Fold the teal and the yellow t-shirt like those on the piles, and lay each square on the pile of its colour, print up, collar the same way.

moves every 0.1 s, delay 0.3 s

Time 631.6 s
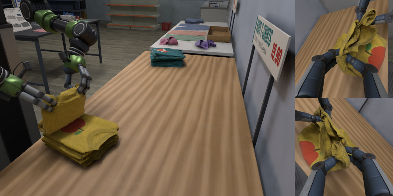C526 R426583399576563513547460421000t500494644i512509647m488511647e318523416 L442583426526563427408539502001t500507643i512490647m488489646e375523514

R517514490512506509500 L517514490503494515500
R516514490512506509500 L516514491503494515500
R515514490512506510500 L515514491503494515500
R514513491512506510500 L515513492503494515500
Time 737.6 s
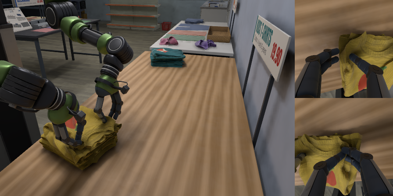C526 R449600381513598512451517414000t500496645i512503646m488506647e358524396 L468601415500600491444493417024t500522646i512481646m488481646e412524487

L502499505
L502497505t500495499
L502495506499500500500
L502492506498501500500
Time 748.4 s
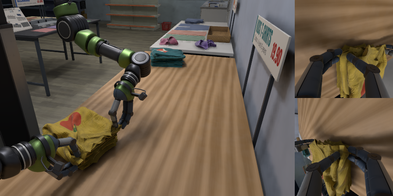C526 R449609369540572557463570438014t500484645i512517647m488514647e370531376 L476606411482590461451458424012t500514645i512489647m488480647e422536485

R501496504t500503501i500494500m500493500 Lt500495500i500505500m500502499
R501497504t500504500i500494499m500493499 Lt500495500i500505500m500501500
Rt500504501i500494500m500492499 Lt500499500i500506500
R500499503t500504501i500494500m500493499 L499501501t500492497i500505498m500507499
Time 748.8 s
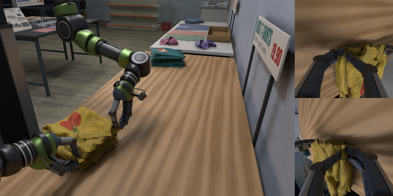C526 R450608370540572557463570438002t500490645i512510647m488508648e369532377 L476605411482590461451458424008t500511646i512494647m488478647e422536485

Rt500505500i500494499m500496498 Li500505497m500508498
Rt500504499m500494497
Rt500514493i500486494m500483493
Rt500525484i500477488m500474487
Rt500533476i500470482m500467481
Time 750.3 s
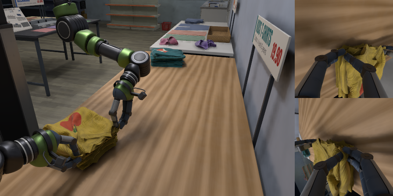C526 R450607371541572556464569437000t500496645i512505647m488506648e367533379 L476605411483590461451458424004t500508646i512495647m488479647e421537486

R499490501496501499500 L499489500498499497500t500494497i500506497
R499489502496502499500i500473484 L499489501498499497500t500493497i500507497m500502499
R499488502496502498500 L499489501498500497500t500492497i500508497
R499488502496502498500 L499489501498500497500t500492496m500503499
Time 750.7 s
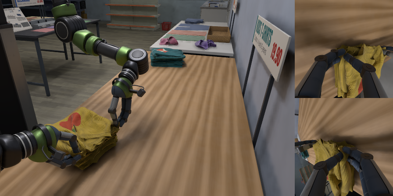C526 R450604371542574552464566435000t500496645i512505647m488506648e363535383 L476602410486590459451458424000t500507645i512495647m488485645e419537487

R499489501496501499500 L499490501498500497500t500491496i500510496
R499491501497501499500 L499492500m500503500
L499494500499499499500t500490495i500511495m500503499
Lt500489495i500512495m500503499
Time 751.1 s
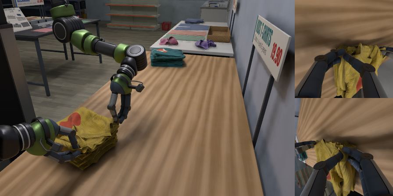C526 R450601371544576548463564432000t500496645i512505647m488506648e359537387 L476599411489590457449458425000t500506645i512495647m488487645e417538488

R500499501499500500500 Li500513495m500503499
Lt500488494i500514494m500504499
R499499501 Lt500487494
Lt500486493i500515493m500505498
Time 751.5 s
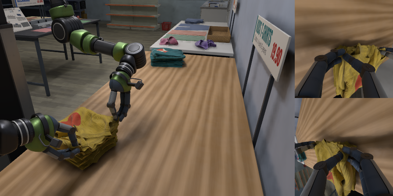C526 R450599371545576546463563432000t500496645i512505647m488506648e358538388 L476597410490589456450458425000t500505645i512495647m488488644e416538489

Lt500485492i500516493
R499497501499500500500 L499498501500500499500t500485492i500517492m500506498
R499492501497501500500 L499494502499500498500t500484491
R499485501494502499500 L498488503498499496500t500483491i500518492m500506498
R498477502492503498500 L497481504496499495500t500482490i500518491m500507497
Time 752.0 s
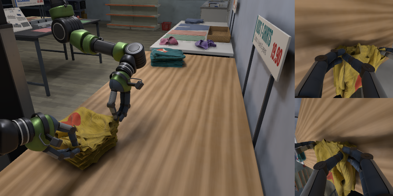C526 R450599371545577546463562431000t500496645i512505647m488506648e358538388 L476597410490589456450458425000t500505645i512495647m488490644e416539489

R497472503490503497500 L496477505496498494500i500519491
R495469503489503497500 L496474505495498493500t500481489i500520490m500508497
R495469503489503496500 L495473505495498492500
R495469503490504496500 L495472505495498492500t500480488i500521489m500509496
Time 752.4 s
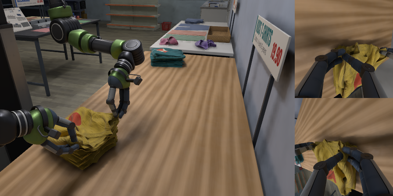C526 R450593372547579539462557427000t500496645i512505647m488506648e353539393 L476592411495588453448458425000t500504645i512495648m488491644e412540491

R495470503491504495500 L495472506495498492500t500479488
R494470504491503495500 L495471506495498492500t500478487i500522489m500510496
R493470504492503494500 L494471507495498492500t500478486i500523488m500510495
R492470504492503494500 L493471507495498492500t500478486m500511495
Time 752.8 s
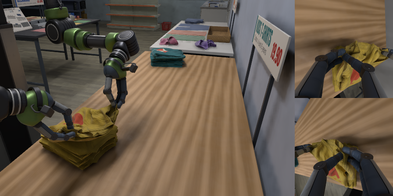C526 R448584372552581527461550423000t500496645i512505647m488506648e347541399 L474584413504586449446459426000t500504644i512495647m488491644e405541495

R491470503493503494500 L492471507495498492500t500477485i500524487m500512495
R491471503493503494500 L492471507495498492500t500476485
R492474503494503494500 L493473506496498493500t500476484i500525486m500513494
R493478503495502495500 L494477505497498494500t500475484
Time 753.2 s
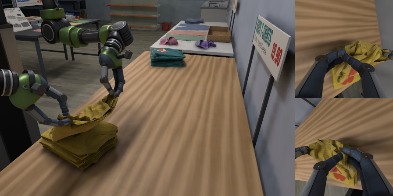C526 R446574373558580518462545419000t500496645i512505647m488506648e341541404 L473574415513582445444460427000t500504644i512495647m488491643e399541498

R495485502496501497500t500531478 L496484503498499496500t500475483i500526485m500514493
R497491501 L497491502t500474482
Lt500473482i500527484m500515493
Lt500473481
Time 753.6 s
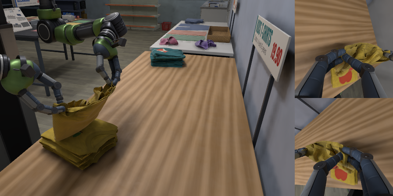C526 R444566373562577511462542418000t500496645i512504646m488506648e337541407 L471566416520579442443461428000t500503644i512496647m488491643e394541501

Li500528483m500516492
Lt500472480
Li500529483
hold
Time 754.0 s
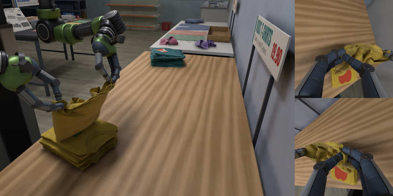C526 R444566373563577511462542417000t500496645i512505646m488506648e336541407 L471566416520578441443461428000t500503644i512496647m488492643e394541501

hold
hold
hold
L499499501
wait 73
R494500503 L495499504
R489500505 L491499508
R481500508501500499500 L485499514499500500500
R475499510 L481500518
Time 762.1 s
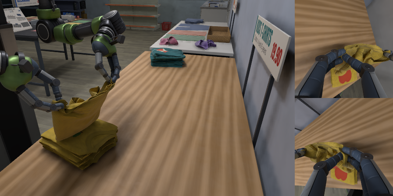C526 R444566373563577511462542417000t500496645i512504646m488506648e336541407 L471565416520578441443461428000t500503644i512496647m488492643e393541501

R471500512501500499500 L477500521
R471500513 L476501521499500501500
R471501513501500500500 L476501521
R472503513502499500500 L476503520499501502500
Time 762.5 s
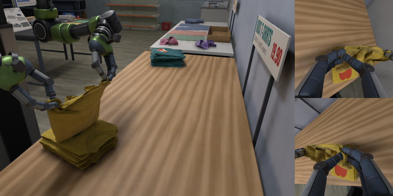C526 R437566376563577511463543418000t500496645i512504646m488506648e331541412 L465566421520578441443461428000t500503644i512496647m488492643e387541504

R472505513502499501500 L476505519500501502500
R473507514502499501500 L476506518500501503500
R477506513502499501500 L479507515
R482506510502499501500 L483506512501500502500
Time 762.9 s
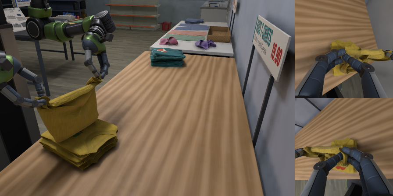C526 R428567380563576513463544418000t500496645i512505646m488506648e325539419 L457566428519578440443459429000t500503644i512496647m488492643e378539507

R489504506 L489504508
hold
R498500501500500501500
Lm500516492
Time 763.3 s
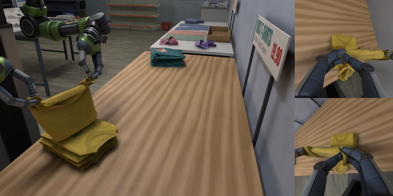C526 R422569384562577515463545419000t500496645i512505646m488506648e321538424 L451568432517578440444458429000t500503644i512496647m488492643e372538509

hold
hold
L499499500
hold
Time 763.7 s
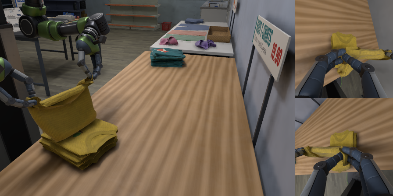C526 R421569384562577515463545419000t500496645i512505647m488506648e321538424 L451569432517579441444458429000t500503644i512496647m488492643e372538509

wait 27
R500494500499501499500 L500494500499500499500
R501487500497501498500 L501487499499500497500
R503477499496502496500 L503477498498499495500
R505469498494502495500 L505469497497498493500
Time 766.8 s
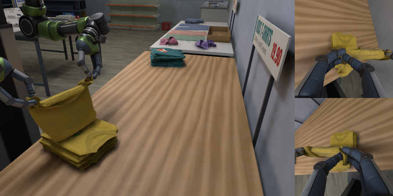C526 R421568384562577515463545419000t500496645i512505646m488506648e321538424 L451568432517579440444458429000t500503644i512496647m488492643e372538509

R507464496494503494500 L506464496497497492500
R509463495493503494500 L508462494497497492500
R510463495493503494500 L509463493497498492500
R510463494493503493500 L510463493496498491500
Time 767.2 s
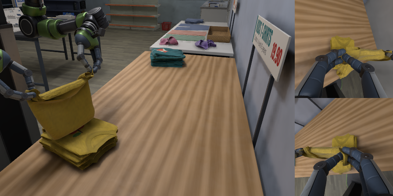C526 R423560383566575509463542417000t500496645i512504646m488506648e320537424 L453560431523576439442460429000t500503644i512496647m488492643e371537510

R511463494493503493500 L510463493496498491500
R511463494494502493500 L510464493496497491500
R512464493494502493500 L511464492496497491500
R513465492493502493500 L513465491496497492500i500528483
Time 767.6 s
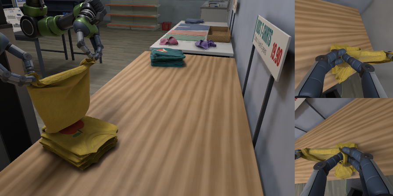C526 R426548381571570501463538415000t500496645i512504646m488506648e320538423 L456548429531571437440463429000t500503644i512496647m488492643e373538510

R514465491493503493500 L514465491496498492500
R515466491493503493500 L515466491496498492500
R516466491494503493500 L515466490496498491500
R516467490494503493500 L516467490496497491500
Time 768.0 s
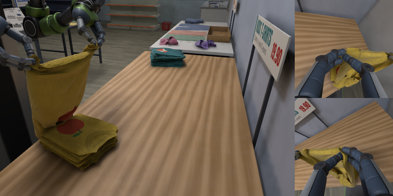C526 R431536378576565494464535414000t500496645i512504646m488506649e323539420 L461536426540565435439466428000t500503644i512496647m488492643e377539509

R517467490494503493500 L516467489496497491500
R516468490494502493500 L516468490496498492500
R514472491495502494500 L514473491496498493500
R511478493496502495500 L511478493497499495500
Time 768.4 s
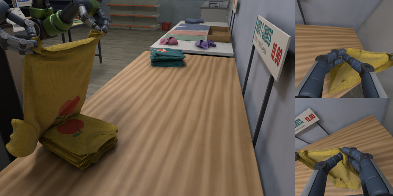C526 R437525375580558487463532413000t500496645i512504646m488506649e328540415 L466525423548558434438469428000t500503644i512496647m488492643e384540506

R506487496 L507487496498499497500
hold
L500497500
R499499501
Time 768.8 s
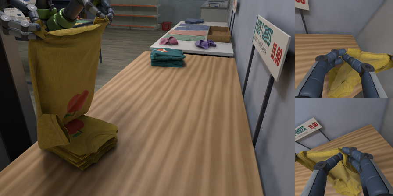C526 R441518372583553483463530412000t500496645i512504646m488506649e332541411 L471517420552553433437470428000t500503644i512496647m488492643e389541503

hold
hold
L499500501
hold
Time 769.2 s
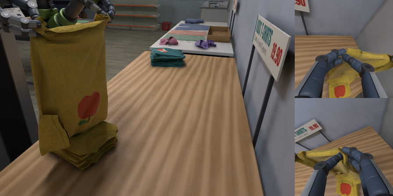C526 R441517372583553483463529412000t500496645i512504646m488506649e332541410 L471517420552552433437470428000t500503644i512496647m488492643e390541503

hold
hold
hold
hold
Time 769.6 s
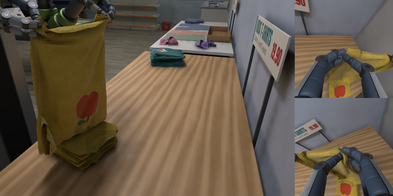C526 R442517372583553483463530412000t500496645i512504646m488506649e332541410 L471517420552552433437470428000t500503644i512496647m488492643e389541503

hold
hold
hold
B499502501
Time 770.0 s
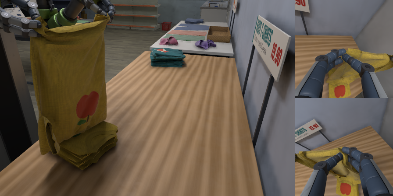C526 R442517372583553483463530412000t500496645i512504646m488506649e332541410 L471517420552552433437470428000t500503644i512496647m488492643e389541503

B495508504
B488518509
R499498504 B481530515
B474540520
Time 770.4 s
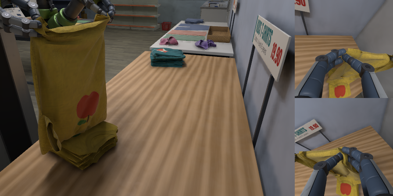C526 R442517373583553483464530412000t500496645i512504646m488506649e333541412 L471517421553552433437471428000t500503644i512496647m488492643e389541505

B468548524
R500498506499500500500 B465553527
B464554528
R499500498 B465553527
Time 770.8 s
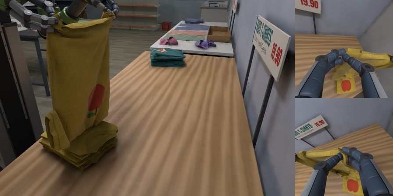C526 R446517396584553488468530410000t500496645i512504646m488506649e334541429 L472517446556552436442471424000t500503644i512496647m488492643e386541525

B467548525
B472542522
B478534517
B485524512
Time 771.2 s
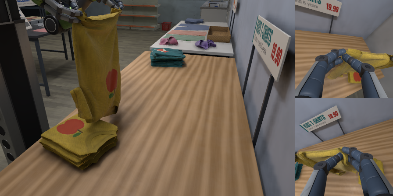C526 R449517431585553494476529407000t500496645i512504646m488506649e336541454 L472517483561552440447470420000t500503644i512496647m488492643e380541554

B492512506
B494505503
B488506502
B476513505
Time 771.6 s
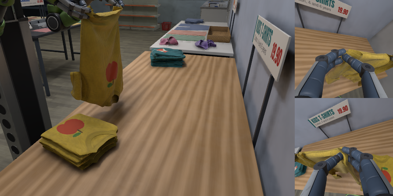C526 R449517449585552497479529407000t500496645i512504646m488506649e335541466 L470517501563552442450470418000t500503644i512496647m488492643e376541568

B465520507
B455527509
B448531511
B443533512
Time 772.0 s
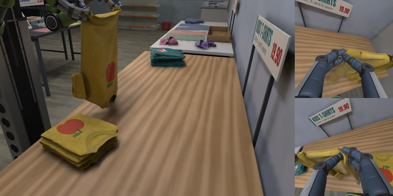C526 R445518453585553499480530407000t500496645i512504646m488506649e329541474 L465517506564553444452471417000t500503644i512496647m488492643e368541575

B443532512
B445531511
B449529511
B455525509
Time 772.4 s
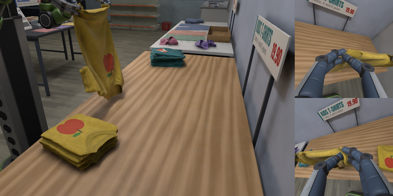C526 R429517481585552501483529406000t500496645i512504646m488506649e315541494 L447517534566552445454470416000t500503644i512496647m488492643e350541597

B464520507
B474515505
B486509504
hold
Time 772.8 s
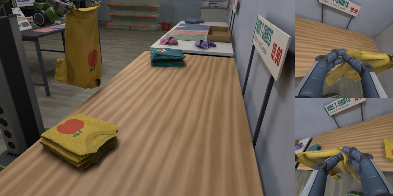C526 R416517499585552503486529405000t500497644i512504646m488506649e302541509 L433517553567552447456470415000t500503644i512496647m488492643e334541613

hold
hold
hold
hold
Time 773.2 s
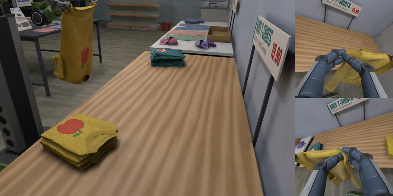C526 R414517503585552504486529405000t500497644i512504646m488506649e299541513 L431517557568552448457470415000t500503644i512496647m488492643e331541617

hold
hold
hold
hold
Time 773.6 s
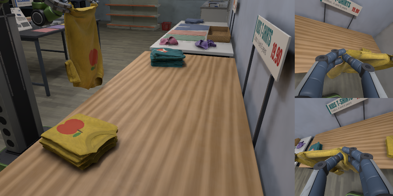C526 R414517502585552504487529405000t500497644i512504646m488506649e299541513 L431517556568552448457470415000t500503644i512496647m488492643e331541617

hold
hold
hold
hold
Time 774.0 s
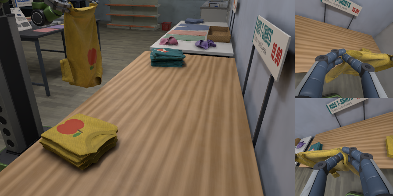C526 R415517502585553504486529405000t500497644i512504646m488506649e299541513 L431517556567552448457470415000t500503644i512496647m488492643e331541617

hold
hold
R498505502501500502500 L498505502500500502500
R496511504501499503500 L495511504501500503500
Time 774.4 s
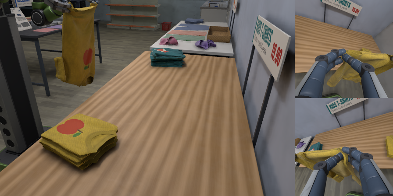C526 R414517503585552504487529405000t500497644i512504646m488506649e299541513 L431517556568552448457470415000t500503644i512496647m488492643e331541617

R492519507502498506500 L491519507502501506500
R489525509502497507500 L488526509503501508500
R488530510503497509500 L487530509503501509500
R488533509503497509500 L488533509503501509500
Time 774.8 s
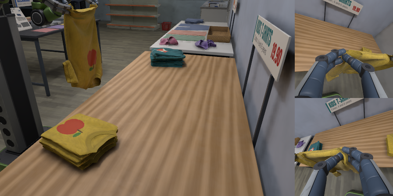C526 R414520503583555505486530406000t500497644i512504646m488506649e298541513 L430520557566555448458470414000t500503644i512496647m488492643e330541617

R489534508503498508500 L488534508502501509500
R490534506503498507500 L489535507502502508500
R491535505503498507500 L490535505502502507500
R491535504503498506500 L491535504501502506500
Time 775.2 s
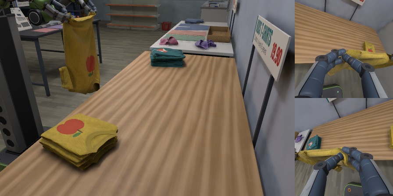C526 R410531506577562510486532406000t500497644i512504646m488506648e294540515 L426531560559563449460468414000t500503644i512496647m488492643e325540618

R491535503503498506500 L491535503501501506500
R491536502503499505500 L492536503501501506500
R492536502502499504500 L492536503501501505500
R493535502502499504500 L493535502500502505500
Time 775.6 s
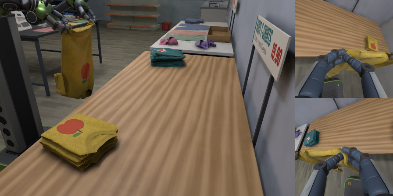C526 R407542508573567514486534407000t500497644i512504647m488506648e290539517 L423542561553567449460466415000t500503644i512496647m488492643e320540618

R494530501502499504500 L493531502500501504500
R495524501502499503500 L495524501500501504500
R496514500 L496514501
R497507500 L498506501
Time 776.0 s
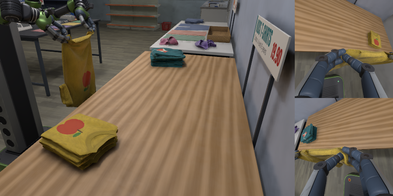C526 R405554509569570516486536408000t500497644i512504647m488506648e287539518 L421554562548571448461464415000t500503644i512496647m488492643e318539618

hold
hold
hold
hold
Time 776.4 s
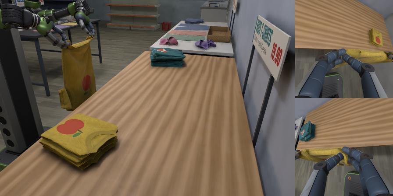C526 R404558508568571518486536408000t500497644i512504647m488506648e287539519 L420558562547572448461464415000t500503644i512496647m488492643e317539618

hold
hold
R500499500
hold
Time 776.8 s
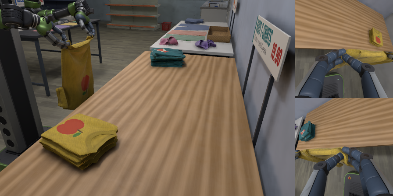C526 R404558508568571518486536408000t500497644i512504647m488506648e287539519 L420558562547572448461464415000t500503644i512496647m488492643e317539618

hold
R499500500
hold
hold
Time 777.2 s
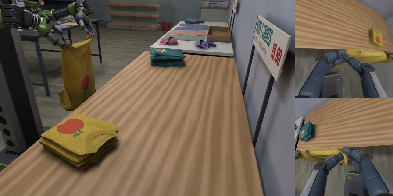C526 R404558508568571518486536408000t500497644i512504647m488506648e287539519 L420558562547572448461464415000t500503644i512496647m488492643e317539618

hold
R499499500
hold
hold
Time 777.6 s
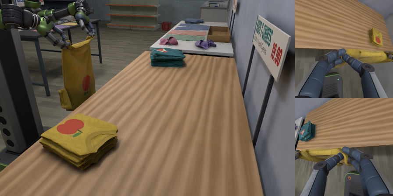C526 R404558508568571518486536408000t500497644i512504647m488506648e287539519 L420558562547572448461464415000t500503644i512496647m488492643e317539618

hold
hold
hold
hold
